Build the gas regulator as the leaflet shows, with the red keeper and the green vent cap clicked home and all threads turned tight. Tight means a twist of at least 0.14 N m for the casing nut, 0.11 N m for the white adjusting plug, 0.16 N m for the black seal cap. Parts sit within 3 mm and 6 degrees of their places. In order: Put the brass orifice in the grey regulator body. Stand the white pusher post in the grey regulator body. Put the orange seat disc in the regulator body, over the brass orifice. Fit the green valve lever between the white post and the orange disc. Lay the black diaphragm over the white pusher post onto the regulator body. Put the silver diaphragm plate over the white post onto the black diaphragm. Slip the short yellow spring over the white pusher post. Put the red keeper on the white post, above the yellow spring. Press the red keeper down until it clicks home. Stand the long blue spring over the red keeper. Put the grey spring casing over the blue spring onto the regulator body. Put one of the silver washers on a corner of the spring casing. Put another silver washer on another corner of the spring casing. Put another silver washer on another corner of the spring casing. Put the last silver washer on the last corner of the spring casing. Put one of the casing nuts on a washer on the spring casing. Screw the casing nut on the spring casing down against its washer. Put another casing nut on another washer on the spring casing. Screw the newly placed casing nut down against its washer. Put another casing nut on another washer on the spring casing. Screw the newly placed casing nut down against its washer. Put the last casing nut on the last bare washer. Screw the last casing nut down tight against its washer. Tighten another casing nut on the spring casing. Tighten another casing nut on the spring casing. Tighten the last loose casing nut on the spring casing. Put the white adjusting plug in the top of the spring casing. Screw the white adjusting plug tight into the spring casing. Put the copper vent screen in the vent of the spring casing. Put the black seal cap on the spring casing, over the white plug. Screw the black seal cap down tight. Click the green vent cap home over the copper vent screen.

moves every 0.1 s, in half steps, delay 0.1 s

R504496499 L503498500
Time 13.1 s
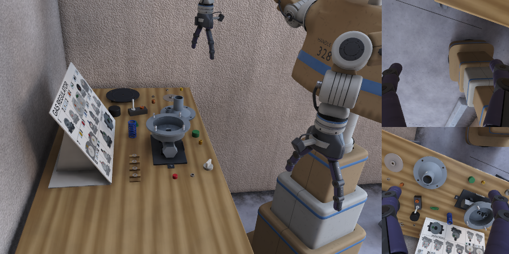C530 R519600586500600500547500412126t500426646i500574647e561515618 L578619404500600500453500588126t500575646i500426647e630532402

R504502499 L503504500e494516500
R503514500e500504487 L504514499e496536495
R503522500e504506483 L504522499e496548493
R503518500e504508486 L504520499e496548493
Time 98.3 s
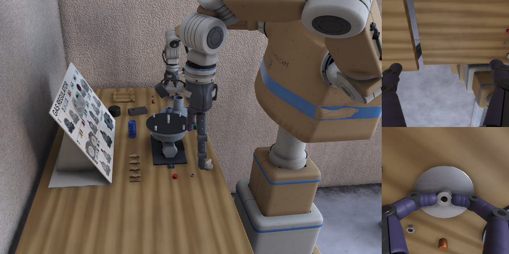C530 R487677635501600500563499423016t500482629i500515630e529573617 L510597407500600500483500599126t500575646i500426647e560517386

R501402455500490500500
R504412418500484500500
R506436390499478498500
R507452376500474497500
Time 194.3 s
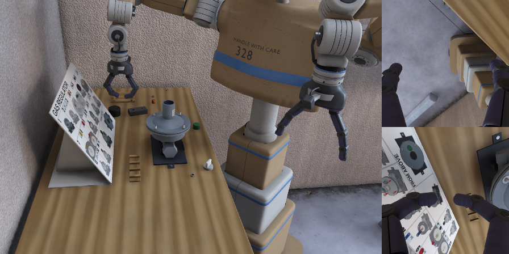C530 R444633537501600499597498475021t500481630i500518631e450547589 L575597414500600500422500562126t500575646i500426647e626517431

R434484571501514502500
R434484571501514502500e509506532
R434492571503514503500e508498522
R434506571503512503500
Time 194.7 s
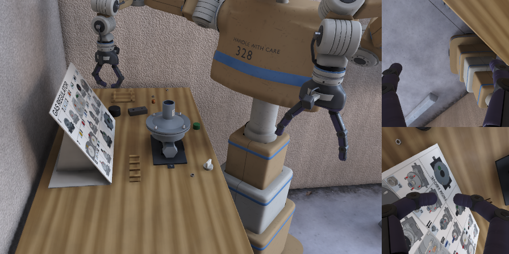C530 R429630553502600498594498465021t500481630i500518631e452550600 L574597414500600500422500562126t500575646i500426647e626517431

R438526569503510503500
R447548561503508503500
R455564552
R462574545
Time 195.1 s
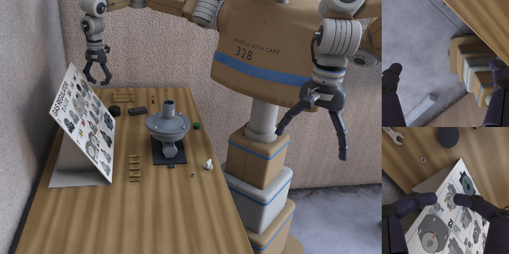C530 R415637568501600499590498457021t500481630i500518631e453553603 L574597414500600500422500562126t500575646i500426647e626517431

R468582540500496503500e490542479
R469590537500492503500e490554472
R475588526500476503500e489552465
R485580507500446503500e491544458
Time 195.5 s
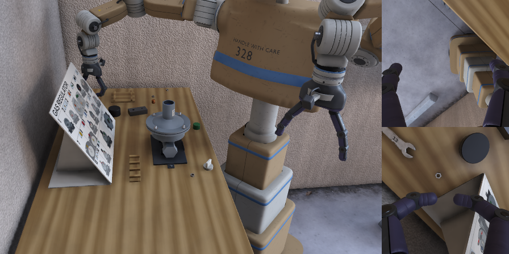C530 R408655577501600499591498459021t500481630i500518631e451561599 L575597414500600500422500562126t500575646i500426647e626517431

R496568495500438503500e492542462
R501552492500456503500e494532468
R503532495500478503500
R505512496498490501500
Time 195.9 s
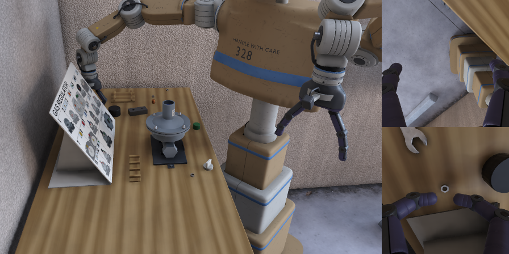C530 R405669578501600499600499491021t500481630i500518631e450569592 L574597414500600500422500562126t500575646i500426647e626517431

hold
hold
hold
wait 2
R503494497
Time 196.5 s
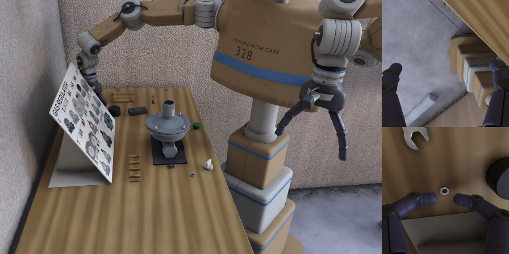C530 R405672578501600499600499498021t500481630i500518631e450570591 L574597414500600500422500562126t500575646i500426647e626517431

hold
hold
hold
R504512502501504502500
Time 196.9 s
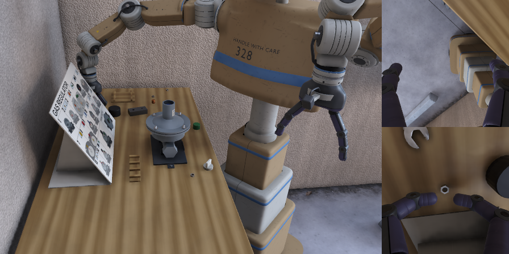C530 R405672577501600499600499498021t500481630i500518631e450570591 L574597414500600500422500562126t500575646i500426647e626517431

R501528502503506503500
R501528502
R503518500
R503506500500500500500
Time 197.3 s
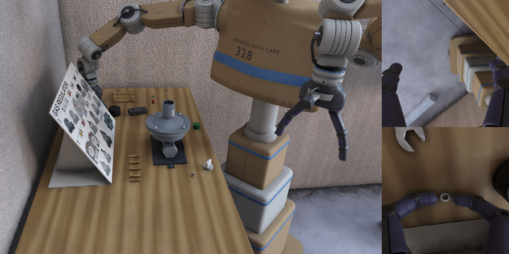C530 R405678578500600500600500495021t500481630i500518631e450573589 L574597414500600500422500562126t500575646i500426647e626517431

R504500499
hold
hold
Rt500505500i500495500
hold
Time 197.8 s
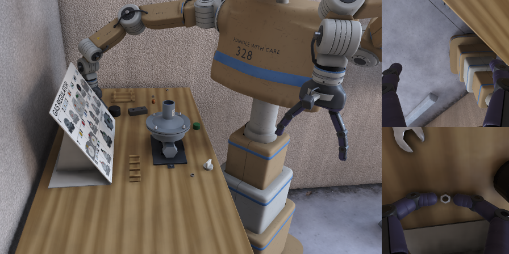C530 R405678578500600500600500495020t500481630i500518630e450574588 L574597414500600500422500562126t500575646i500426647e626517431

hold
Rt500503501i500496501
Ri500496501
Rt500498500i500500501
Rt500499499i500498498
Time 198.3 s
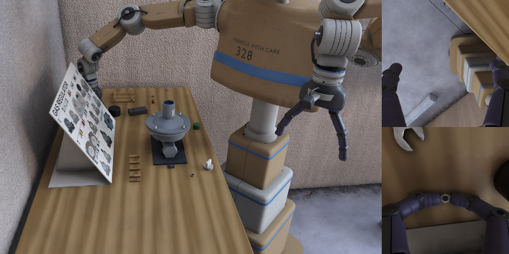C530 R405678577500600500600500495010t500486630i500513630e450574588 L575597414500600500422500562126t500575646i500426647e626517431

Rt500502498i500495497
Rt500504498i500494497
hold
Rt500504499i500494498
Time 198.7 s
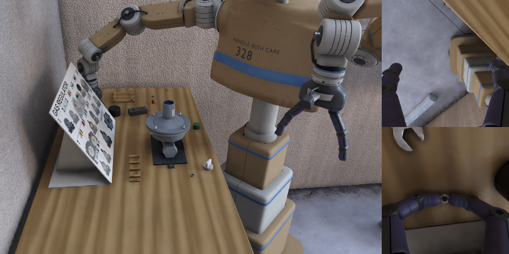C530 R405678577500600500600500495008t500486628i500511629e450574588 L574597414500600500422500562126t500575646i500426647e626517431

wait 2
R506480500t500504499i500494498
R510458499499500498500
R531434503502504496500
R556420505508512494500t500505498i500493497
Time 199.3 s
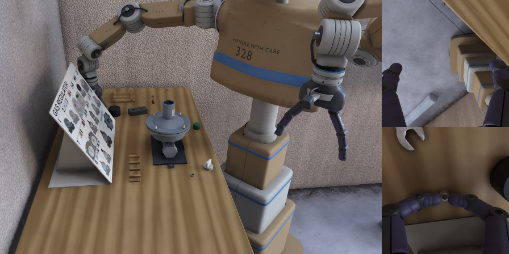C530 R406674577500600500600500495007t500487629i500511630e450571591 L574597414500600500422500562126t500575646i500426647e626517431

R586426493512518490500
R603438473514522488500
R599448447511522491500
R590452427503518495500
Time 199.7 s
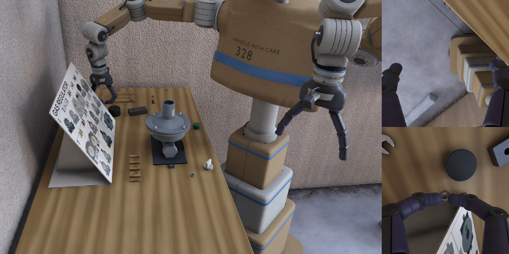C530 R422660575506600506598495483007t500487630i500511630e452563602 L575597414500600500422500562126t500575646i500426647e626517431

R585454412499514498500
R580456409497510500500e486476462
R580458406496510501500t500505497i500492496e485466445 Le496500498
R580456403496512501500e486460431
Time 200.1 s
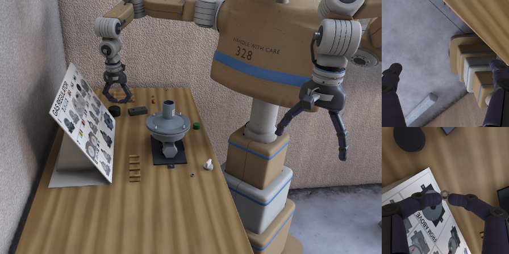C530 R439650558507600506596495472007t500487630i500511630e451560599 L574597414500600500422500562126t500575646i500426647e626517431

R580456406497512503500e488462421
R580456406497510503500e492458413
R582456405496510501500e500460401
R580456403496510501500e509452396
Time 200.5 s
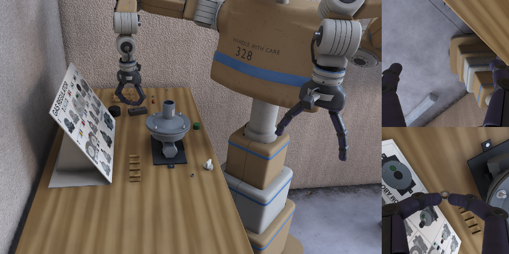C530 R456642537504600503594497465007t500487630i500511630e449552583 L574597414500600500422500562126t500575646i500426647e626517431

R579458404497510503500e519452389
R577462408495510504500e527464393
R572482415495510504500e530482399
R561510430496508501500e529506410
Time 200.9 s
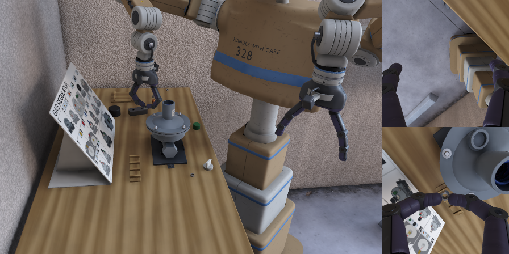C530 R472633516501600501591499458007t500487630i500511630e452542560 L575597413500600500422500562126t500575646i500426647e626517431

R536530459497506500500e518522440
R512536487e503526476
R503526500
hold
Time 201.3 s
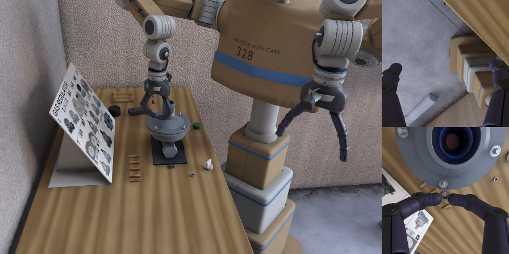C530 R480638505500600500589500454007t500487630i500511630e456545547 L575597413500600500422500562126t500575646i500426647e626518431

hold
hold
hold
hold
R500498503
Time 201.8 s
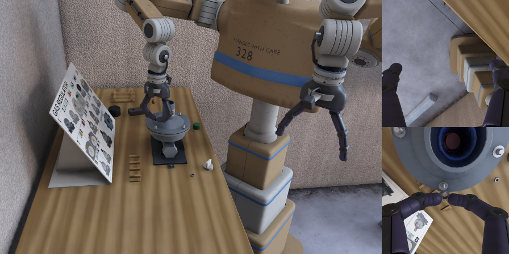C530 R480639505500600499589499454007t500487630i500511630e456545547 L575597413500600500422500562126t500575646i500426647e626518431

R498498504
hold
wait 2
R501500502498500501500
R500502503497500503500
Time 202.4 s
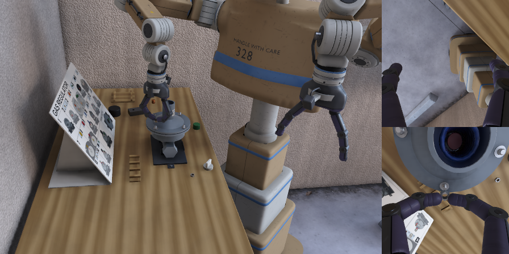C530 R480640506500600499589499454007t500487630i500511630e455545548 L575597413500600500422500562126t500575646i500426647e626518431

R500506503494500502500
R500508503
R500508503
R501508502
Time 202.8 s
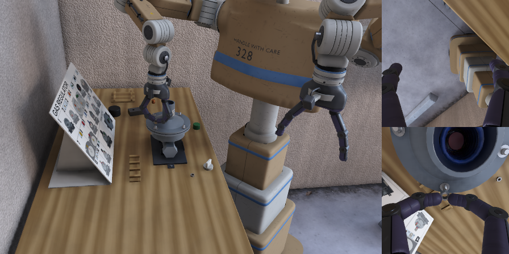C530 R480641506499600496589499454007t500487630i500511630e455547548 L575597413500600500422500562126t500575646i500426647e626518431

R501510502
R501510502
R501508502
R501508502
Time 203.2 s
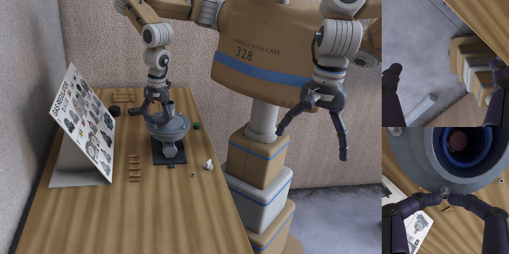C530 R480644506499600496589499454007t500487630i500511630e455548548 L575597413500600500422500562126t500575646i500426647e626518431

R503508503
R503506503
R501498502
hold
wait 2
